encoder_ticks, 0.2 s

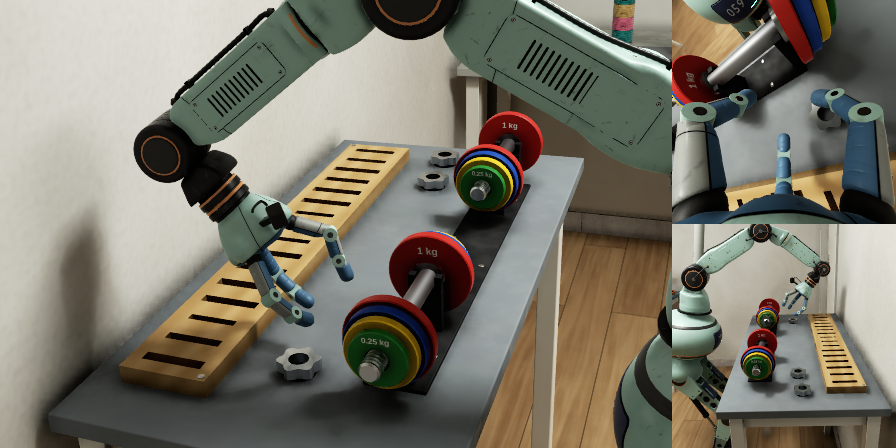R joints -7 43 76 -2 92 -21, 416 50 91, -64 -9 -76, 66 45 -61, 70, tips 0 -43 147, 37 21 146, -37 21 147. Torso joints 245. Base. Camera 1 927 635, 36 -83 -42, -93 -37 -6
1968,2536,2916,2029,3094,1811,70,0,-43,147,37,21,146,-37,21,147,245,0,0,2048

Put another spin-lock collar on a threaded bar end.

1920,2568,2888,1995,3095,1924,69,0,-43,147,36,21,146,-37,21,147,245,0,0,2048
